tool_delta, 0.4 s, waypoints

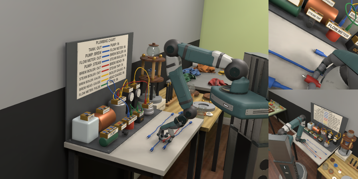R 217 780 1677, -11 99 -13, -79 -1 61, 1, tips 18 35 106, 18 59 107, 6 44 65. Base. Camera 777, 2 27 96, 100 -6 0

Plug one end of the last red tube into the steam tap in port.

R516502471497496490499t503520488i504480488m500501498 B500500500
